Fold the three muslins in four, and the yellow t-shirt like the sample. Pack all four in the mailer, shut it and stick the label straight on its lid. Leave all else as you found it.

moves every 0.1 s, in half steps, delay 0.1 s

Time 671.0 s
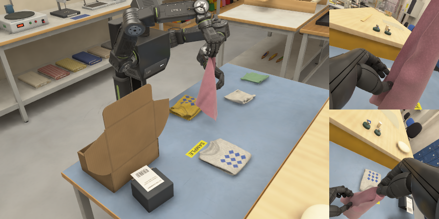C533 R549627550500600500546500411000t512533605i515543605m503542606r490539602l477540592e462593568 L551667553464550421409500542015t512475605i517447606m504447605r490446602l477445592e577637665

L500524503e506534497
L497522503
L497522503
L497524503
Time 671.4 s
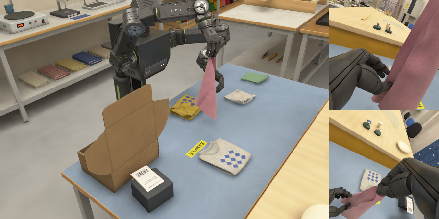C533 R549627550500600500546500411000t512533605i515543605m503542606r490539602l477540592e462593568 L551672553464550421409500542015t512475605i517447606m504447605r490446602l477445592e578642665

L497522503
L497522503e503524500
L497520503e504534502
L497520503e503530500
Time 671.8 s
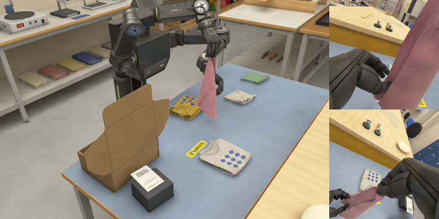C533 R549627550500600500545500411000t512533605i515543605m503542606r490539602l477540592e462593568 L551676554464550421409500542015t512475605i517447606m504447605r490446602l477445592e579646664

L497516503e501524499
L496512501
L496506501
hold
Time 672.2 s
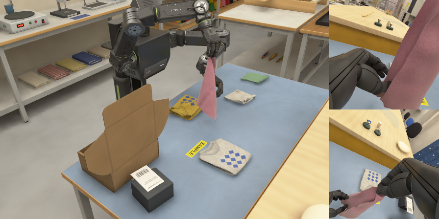C533 R549627550500600500545500411000t512533605i515543605m503542606r490539602l477540592e462593568 L551679554464550421409500542015t512475605i517447606m504447605r490446602l477445592e579650665

hold
hold
hold
hold
L499498501
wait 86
L497498503500502500500
L498498504500506500500
L498496507500510500500
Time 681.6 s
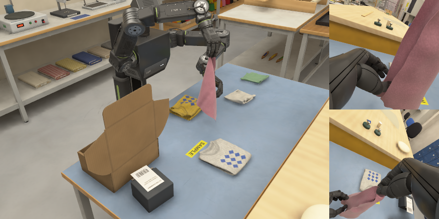C533 R549627550500600500546500411000t512533605i515543605m503542606r490539602l477540592e462593568 L551679554463550422410500543015t512475605i517447606m504447605r490446602l477445592e579651665

L497496508500514500500
L497496508500516500500
L496496507500518500500
L497496506500518500500
